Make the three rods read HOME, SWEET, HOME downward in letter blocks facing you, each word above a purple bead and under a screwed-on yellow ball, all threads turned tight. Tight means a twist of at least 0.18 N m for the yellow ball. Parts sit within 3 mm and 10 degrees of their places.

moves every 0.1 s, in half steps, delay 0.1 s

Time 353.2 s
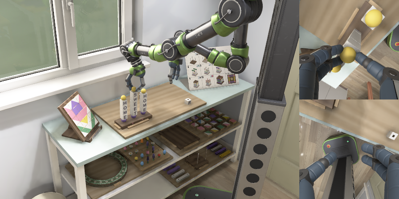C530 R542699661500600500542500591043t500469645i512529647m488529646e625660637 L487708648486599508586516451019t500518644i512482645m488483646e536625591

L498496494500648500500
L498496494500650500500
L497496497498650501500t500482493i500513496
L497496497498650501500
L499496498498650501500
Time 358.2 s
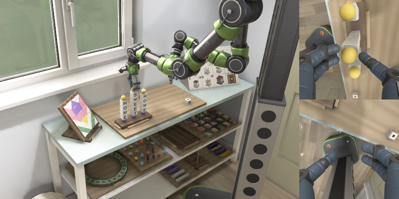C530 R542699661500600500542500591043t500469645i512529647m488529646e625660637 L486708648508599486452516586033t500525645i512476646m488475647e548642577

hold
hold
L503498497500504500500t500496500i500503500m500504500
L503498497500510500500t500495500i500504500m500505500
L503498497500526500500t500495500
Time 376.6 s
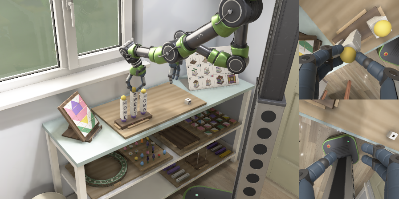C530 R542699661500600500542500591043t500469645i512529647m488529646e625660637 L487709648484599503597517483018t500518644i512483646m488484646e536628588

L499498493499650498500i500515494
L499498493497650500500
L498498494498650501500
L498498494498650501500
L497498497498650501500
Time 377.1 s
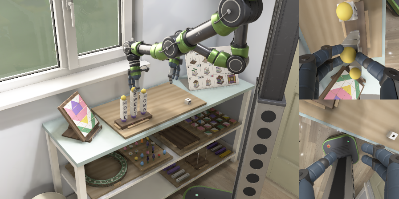C530 R542699661500600500542500591043t500469645i512529647m488529646e625660637 L486709647496599516528516405018t500518644i512483646m488484646e537624593

L497498497498650501500
L496498498498652501500
L497498500501646502500
L502498496500490500500
Li500518493m500512496
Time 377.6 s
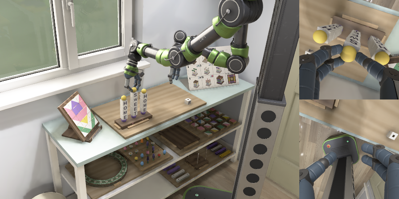C530 R542699661500600500542500591043t500469645i512529647m488529646e625660637 L486708647512599511430516431017t500517644i512481646m488486645e544633588

hold
L503500497
hold
hold
L503498497500500500500
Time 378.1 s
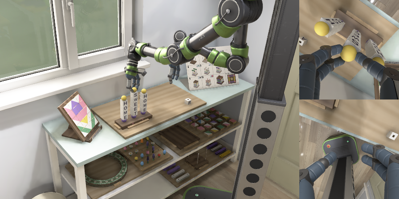C530 R542699661500600500542500591043t500469645i512529647m488529646e625660637 L485708647508599514457516411017t500518644i512481646m488486645e542631590

hold
hold
hold
L503498497500500500500
hold
hold
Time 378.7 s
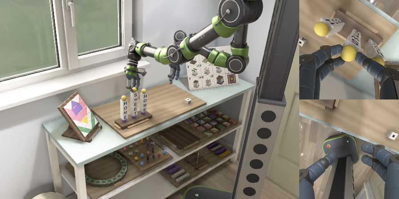C530 R542699661500600500542500591043t500469645i512529647m488529646e625660637 L486708647508599513456516412017t500517644i512481646m488486645e542631590

hold
Lt500485494i500516494m500509497
L504500499501498502500t500494498i500507498m500504499
Lt500501500i500499500m500499500
L504500499501502502500t500502500i500498500m500498500
L504500499495504504500t500502500i500497500m500497500
L504500499488506507500t500503500i500496500m500496500
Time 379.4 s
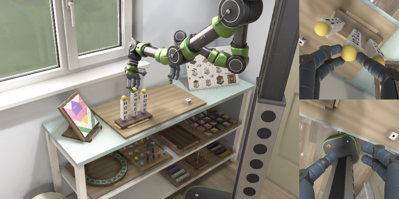C530 R542699661500600500542500591043t500469645i512529647m488529646e625660637 L486708647507599514456516412021t500520644i512480646m488485645e543631589

L506500501485508510500t500503500m500496500
L504500502483508511500i500498500m500496500
L503498500t500500499
Lt500499500m500498500
Lt500500501m500497500
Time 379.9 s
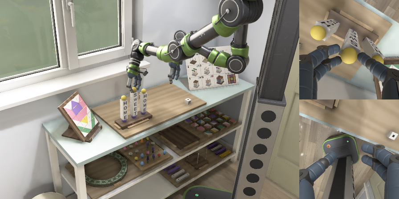C530 R542699661500600500542500591043t500469645i512529647m488529646e625660637 L486709648502600504450504413028t500523644i512476646m488480645e543628594

hold
hold
L502498496500502500500t500498501i500503501m500502501
L502498496500504500500t500496500i500504500
L502498496500506500500t500496500m500503501
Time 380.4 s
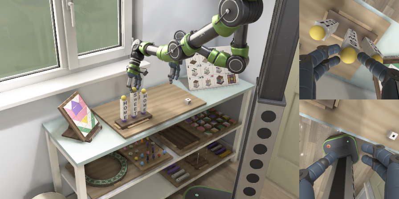C530 R542699661500600500542500591043t500469645i512529647m488529646e625660637 L486709648501600504450504413029t500523645i512477646m488477646e543628594

Lt500495500i500505500m500504500
L502498496500506500500t500501500i500505500m500505500
L502498496500508500500m500505500
L502498496500522500500t500493498i500504499m500504499
L500498497500536500500t500480492i500512495m500513495
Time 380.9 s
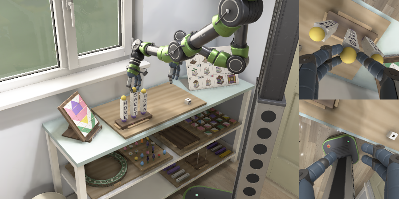C530 R542699661500600500542500591043t500469645i512529647m488529646e625660637 L486709648502600503446504416023t500521646i512481647m488481647e544629593

L500498497500546500500t500470485i500522490m500522490
L500498497500550500500t500476489i500519492m500518492
L502496499498552501500t500478490
L502496499498550501500t500475488i500521491m500521491
L502496499501540502500t500472485i500524489m500524489
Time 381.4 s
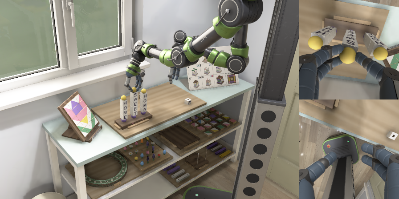C530 R542699661500600500542500591043t500469645i512529647m488529646e625660637 L486709647503600502423504436018t500517644i512482646m488483646e548635589

L502496499501530502500
L502496496501522502500
L502496496500518500500
L502496499500518500500
L502496499500520500500
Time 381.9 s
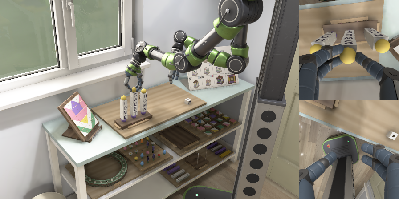C530 R542699661500600500542500591043t500469645i512529647m488529646e625660637 L486709647503600501411503455017t500517644i512483646m488483646e550639585

L502496499500528500500
L502496499500540500500
L502496499500548500500
L500496497501548502500
L502496496501534502500
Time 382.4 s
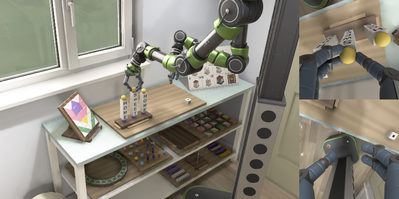C530 R542699661500600500542500591043t500469645i512529647m488529646e625660637 L486709648504600500403504477017t500517644i512483646m488483646e552641582

L502498496500498500500
hold
L502498499
L502498499500498500500
hold
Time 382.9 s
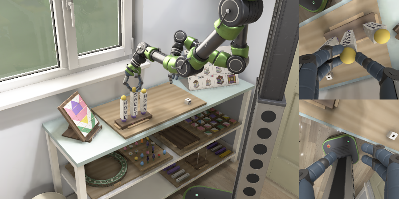C530 R542699661500600500542500591043t500469645i512529647m488529646e625660637 L486709648504600500402504482017t500517644i512483646m488483646e552642582

Lt500476488i500520491m500520491
L503498497500502500500t500490496i500509497m500509497
L503498497500506500500t500501500i500499500m500499500
L503496497500508500500t500502500i500498500m500498500
L502496496501508502500t500502500i500497500m500497500
L500492497501506502500t500502500i500497500m500497500
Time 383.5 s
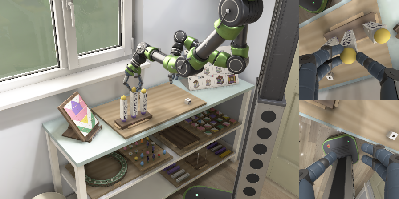C530 R542699661500600500542500591043t500469645i512529647m488529646e625660637 L486709648504600499401504485021t500520644i512482646m488481646e552642582

L502486496500504500500i500497500
L500476497
L502470496500498500500t500502500i500498500m500498500
L502468499500494500500i500498500m500498500
L503472497500490500500t500503501m500498500
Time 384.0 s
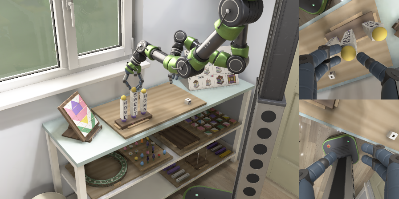C530 R542699661500600500542500591043t500469645i512529647m488529646e625660637 L486705648503600500401503487027t500522644i512478646m488478646e553643581

L502480499
hold
hold
hold
L502484496t500503500i500497500m500497500
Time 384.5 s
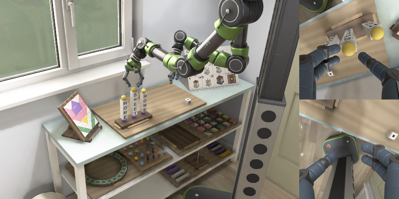C530 R542699661500600500542500591043t500469645i512529647m488529646e625660637 L486702648504600500402503483031t500525645i512477646m488476646e553642581

L502466496t500509500i500490500m500491500
L503438497t500509500m500491500
L502420499
L502416499
L500428497
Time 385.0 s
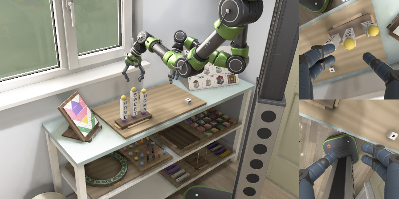C530 R542699661500600500542500591043t500469645i512529647m488529646e625660637 L486692648503600500402503483049t500533645i512467646m488468647e553642581

L502456496
hold
hold
hold
L502498499
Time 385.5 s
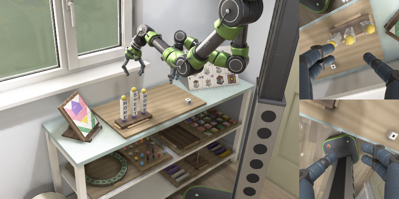C530 R542699661500600500542500591043t500469645i512529647m488529646e625660637 L486684648504600500402503483050t500534645i512467646m488467646e552642582

hold
hold
hold
hold
hold
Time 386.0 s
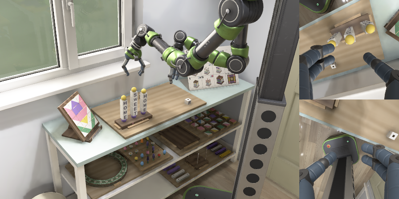C530 R542699661500600500542500591043t500469645i512529647m488529646e625660637 L486684648504600500402503483050t500534645i512467646m488467646e552642582

done
